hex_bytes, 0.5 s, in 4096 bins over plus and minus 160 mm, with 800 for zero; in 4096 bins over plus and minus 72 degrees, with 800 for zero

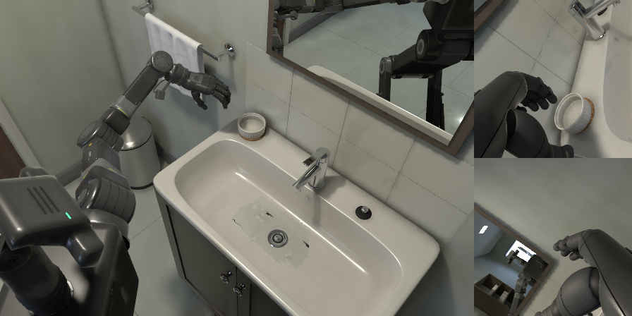R 121 627 189, 8 -16 98, 99 -13 -10, 96, tips 15 -12 123, 21 106 124, 4 106 125, -13 107 122, -28 104 102. L -85 896 998, 35 93 10, -92 32 23, 60, tips 15 -9 125, 21 -84 125, 4 -84 125, -12 -89 122, -28 -87 109. Camera 1876, -1 76 65, 100 1 0

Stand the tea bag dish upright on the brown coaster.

7FE80380380080080000080080080080080080080080080080080080080080080081581C7B98008008005E580080080080080080080080080080181B800800800800
